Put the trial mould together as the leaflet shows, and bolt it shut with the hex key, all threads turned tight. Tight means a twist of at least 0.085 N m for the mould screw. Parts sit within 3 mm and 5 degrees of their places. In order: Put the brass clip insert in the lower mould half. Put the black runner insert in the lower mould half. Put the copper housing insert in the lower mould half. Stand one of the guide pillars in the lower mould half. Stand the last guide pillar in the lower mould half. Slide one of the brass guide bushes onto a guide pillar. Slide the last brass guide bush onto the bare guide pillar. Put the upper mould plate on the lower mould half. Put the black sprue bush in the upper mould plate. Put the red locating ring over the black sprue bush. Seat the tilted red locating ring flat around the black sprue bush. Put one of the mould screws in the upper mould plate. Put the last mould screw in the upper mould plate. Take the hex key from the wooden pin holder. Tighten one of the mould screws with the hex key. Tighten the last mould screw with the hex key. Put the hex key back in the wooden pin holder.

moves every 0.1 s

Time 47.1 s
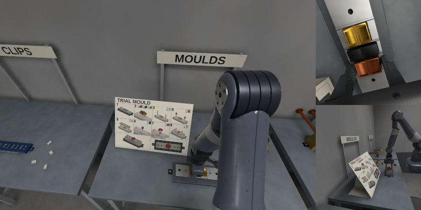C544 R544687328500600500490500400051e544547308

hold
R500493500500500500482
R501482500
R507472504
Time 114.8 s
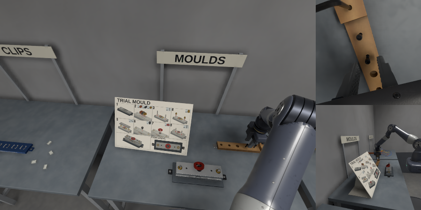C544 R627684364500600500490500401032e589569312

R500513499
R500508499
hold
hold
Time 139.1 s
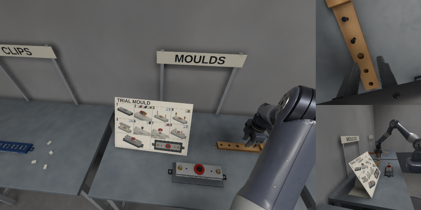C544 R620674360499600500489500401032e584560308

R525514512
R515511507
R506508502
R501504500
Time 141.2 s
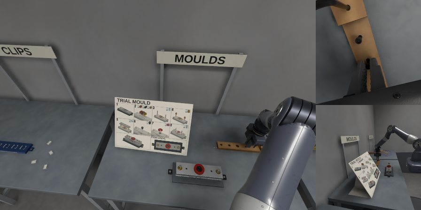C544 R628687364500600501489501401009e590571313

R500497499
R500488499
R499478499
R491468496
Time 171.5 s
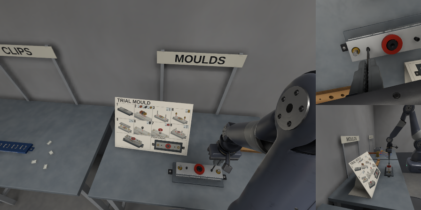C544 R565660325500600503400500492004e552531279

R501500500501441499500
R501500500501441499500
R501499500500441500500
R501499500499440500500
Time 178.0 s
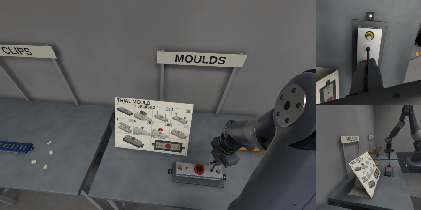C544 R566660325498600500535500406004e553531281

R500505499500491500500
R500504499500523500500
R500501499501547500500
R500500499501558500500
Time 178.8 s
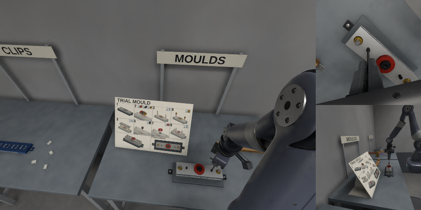C544 R565662325498600503431501427004e553531281

R500500500500560501500
R500500500500559500500
R500500500500559500500
R500500500500559501500
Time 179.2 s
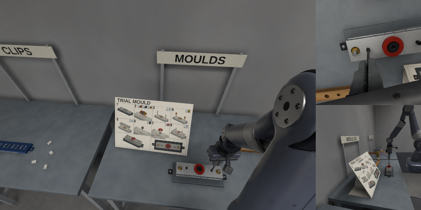C544 R565662325501600503400500507004e553531281

R500500500500559501500
R499500500500560500500
R499500500501559500500
R500500500501559501500
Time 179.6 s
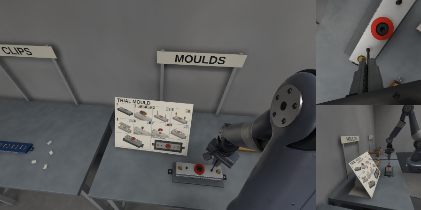C544 R565662325503600502442500581004e552531281

R500500500500560501500
R500500500500560501500
R500500500500559500500
R501500500500558500500
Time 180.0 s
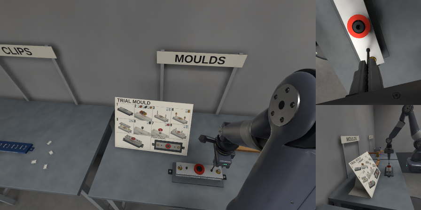C544 R565662325503600500527499596004e552532282

R501500500500559500500
R501500499500559500500
R501500499501559500500
R501500499500559500500
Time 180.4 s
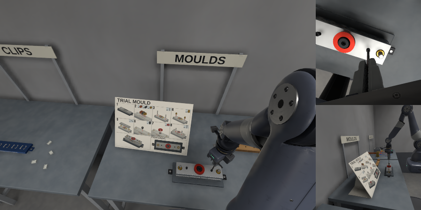C544 R565662326501600498591500541004e553532283

R501500500500556500500
R500500500500535500500
R500500499500512500500
hold
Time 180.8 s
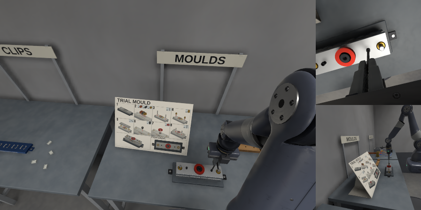C544 R565662326500600498599500489004e553532283

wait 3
R500501499
hold
hold
R500498499
R500495499500496500500
R500495499500476500500
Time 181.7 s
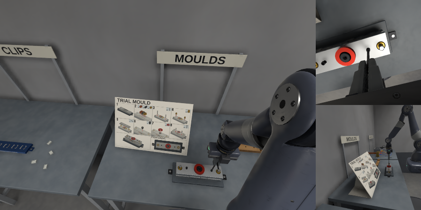C544 R565661325500600498600500491004e553532282

R500498499500454500500
R500500499500443500500
R500500499500441500500
R500499499500441500500
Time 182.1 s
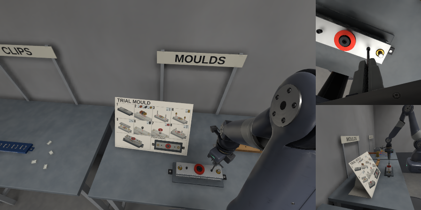C544 R565661325502600498578500563004e552531282

R500499500500441500500
R500500500500441500500
R500500499500441500500
R500499499500441500500
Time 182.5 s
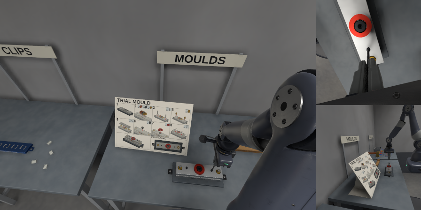C544 R565661325503600500501500600004e552531281

R500499499500440500500
R500500499500441500500
R501500499501441500500
R501500499501441500500
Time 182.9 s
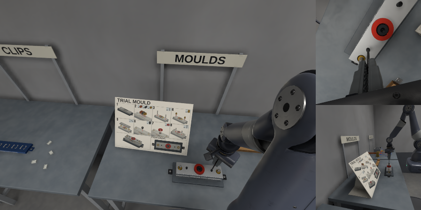C544 R565661325501600503423499564004e552531280

R501499499500441499500
R501499499500440499500
R501500499500440500500
R501500500500441500500
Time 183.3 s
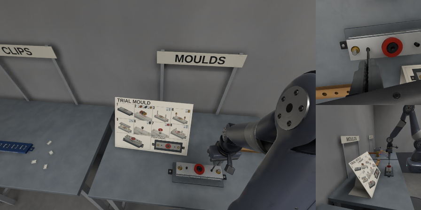C544 R565661325499600503402500481004e553531280

R501500500500441499500
R501500500500441499500
R500499500500440500500
R500499500500442500500
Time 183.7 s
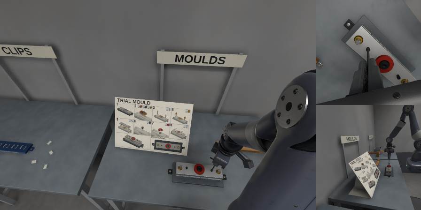C544 R565661325498600502452500412004e553531280

R501500500500441500500
R501500500500441500500
R501500500500444500500
R500503499501464500500
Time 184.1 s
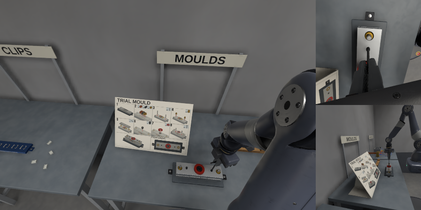C544 R565661325497600499535500406004e553532282

R500505499501491500500
R500504499500523500500
R500501499499546500500
R500501499500557500500
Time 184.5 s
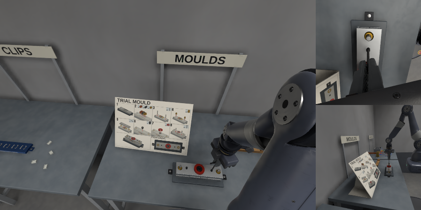C544 R565662325497600500513501401004e554532282

R500501498500560500500
R500501499500561501500
R500501499500559501500
R500501499500560501500
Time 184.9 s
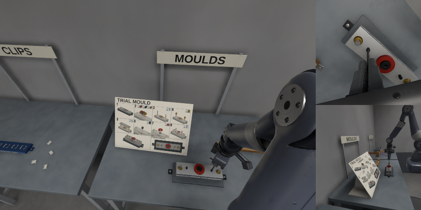C544 R565662325498600503432501427004e553531281

R500501499500560501500
R500501499499561501500
R500501499499561501500
R499501499500559500500
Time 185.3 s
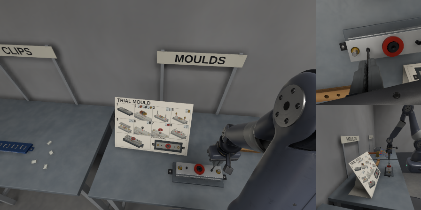C544 R565662325500600504400500508004e553531281

R499501499500559500500
R499501499500560501500
R500501499500560501500
R500501499500560501500
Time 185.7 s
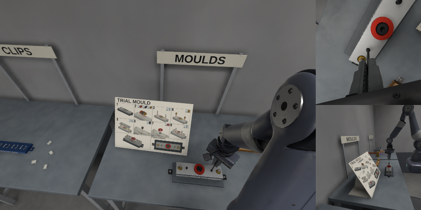C544 R565662325503600503442499582004e552531281

R500501500500559501500
R500501500499560501500
R500501500500560501500
R500501499500560500500
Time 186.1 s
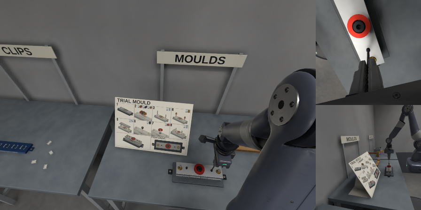C544 R565662325503600500527499596004e552532282

R500501499500560500500
R500501499500560501500
R501501499500560501500
R501501499500559501500
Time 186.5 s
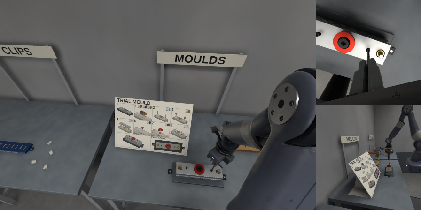C544 R565662325501600499592500540004e553532283

R500501499499555500500
R500501499499536500500
R500501499500513500500
R500501499500503500500
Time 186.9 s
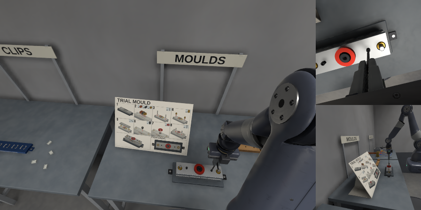C544 R565662325500600498599500489004e553532283

hold
hold
R500498499
R500495499499496500500
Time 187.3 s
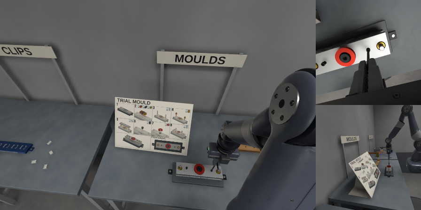C544 R565662325500600498599500489004e553532283

R500495499499475500500
R500498499500453500500
R500499500500443500500
R500499500500441500500
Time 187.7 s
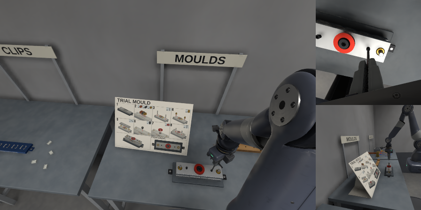C544 R565661325502600498584500554004e552532282

R500500499500441500500
R500500498500441500500
R500500499500442500500
R500500500500440500500
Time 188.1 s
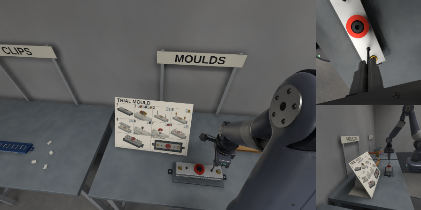C544 R565661325503600500512500599004e552531281

R500500499500440500500
R500499499500441500500
R501499499500441500500
R501500499500441500500
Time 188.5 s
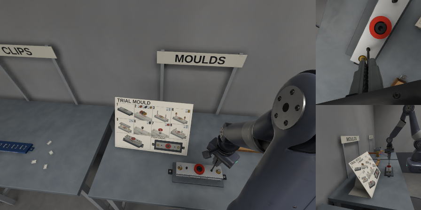C544 R565661325502600503431500572004e552531280

R501500499500441500500
R501499499500441500500
R501499499500440500500
R500500500501441499500
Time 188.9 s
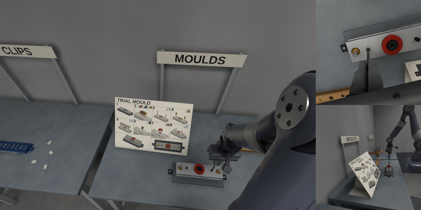C544 R565661325500600504400500492004e553531280

R500500500501441499500
R501500500500441500500
R501499500500441500500
R501500499500441499500
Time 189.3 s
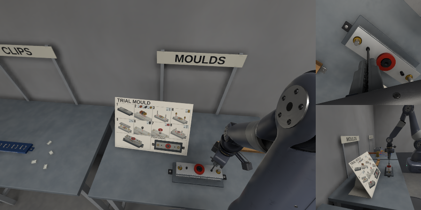C544 R565661325497600503442501418004e553531280

R501500499500440499500
R501500500500440500500
R500499500500441500500
R500500500500445500500
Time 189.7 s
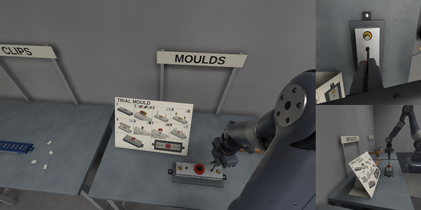C544 R565661325497600500526501403004e554531281

R500503500500464500500
R500505500500491500500
R500504499500523500500
R500501498500547500500
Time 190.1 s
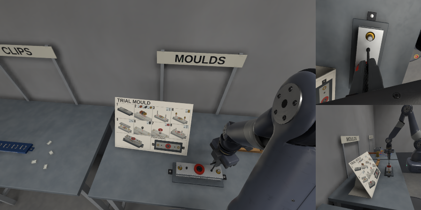C544 R565662325497600500523501403004e554532283

R500501498500557501500
R500501499500559501500
R500501499500560501500
R500501499499559500500
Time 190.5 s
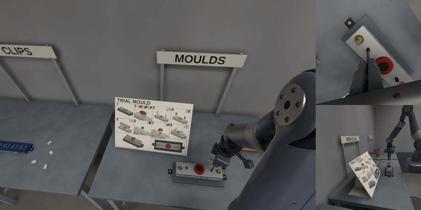C544 R565662325498600503439501421004e554532282

R500501499499559501500
R500501499500559501500
R500501499500559500500
R499501499500559500500
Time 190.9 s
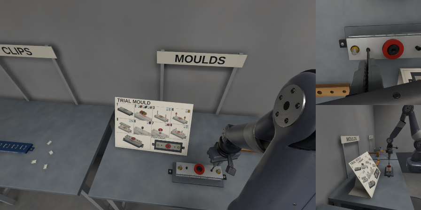C544 R565662325500600504400501496004e553531281

R499501499500560501500
R500501499500560501500
R500501499500560501500
R500501500499560501500
